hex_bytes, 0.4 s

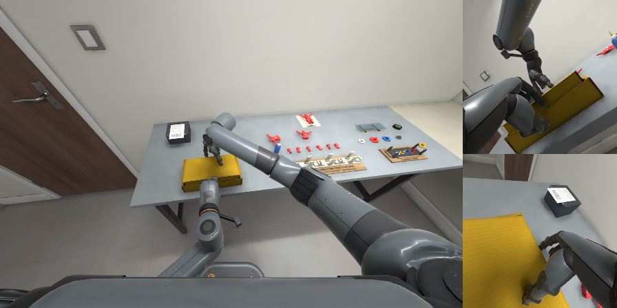R -83 580 458, 12 95 -30, -63 30 71, 61, tips 17 -7 123, 28 98 125, 6 44 75, -13 40 67. L -75 579 309, -9 80 59, 12 59 -80, 15, tips 17 -24 124, 25 -67 125, 6 -44 75, -13 -40 66. Base. Head 0 50. Camera 646, 0 77 64, 100 0 0

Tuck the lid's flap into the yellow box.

7F78028207778007ED61C80F80D8118008008008008008008008008007FE75F8436EA7F67F0D0C8008008007F683D7F8800800800800800800800800800800800
